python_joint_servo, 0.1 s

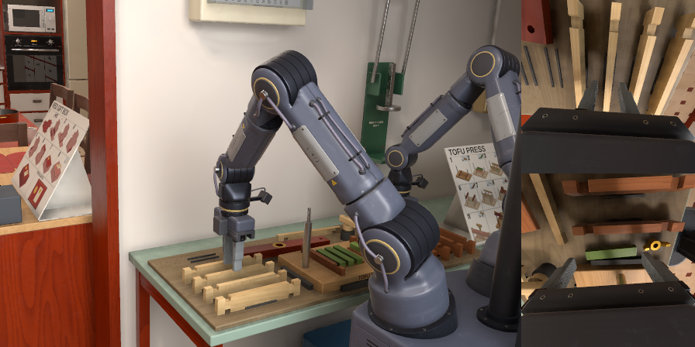R joints -14 35 -12 110 -21 39 109, 435 -181 860, 0 0 -100, -100 -4 0, 110. L joints 14 32 4 101 -30 47 -81, 461 302 868, 0 0 -100, -100 1 0, 33. Torso joints 500. Base. Camera -591 919 1402, 81 -53 -25, -53 -84 5
right.servo_j([-0.236, 0.612, -0.201, 1.917, -0.373, 0.680, 1.894])
right.gripper.move(0.110)
left.servo_j([0.252, 0.561, 0.071, 1.762, -0.527, 0.824, -1.408])
left.gripper.move(0.033)
torso.move(0.500)
base.move(0.000, 0.000, 0.000)

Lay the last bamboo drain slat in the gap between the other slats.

right.servo_j([-0.232, 0.622, -0.202, 1.917, -0.375, 0.669, 1.890])
